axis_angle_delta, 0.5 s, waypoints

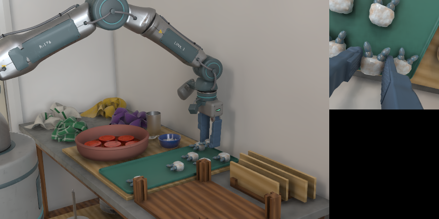R 721 61 58, -1 6 -100, -21 98 6, 36. Base. Camera 49 -1374 622, 33 90 -28, 93 -36 -4

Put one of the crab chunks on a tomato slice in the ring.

position: -7.3 5.5 4.1; rotation: -0.03 0.00 -1.00 15.5; gripper: 3.5
base: 0.0 0.0 0.0
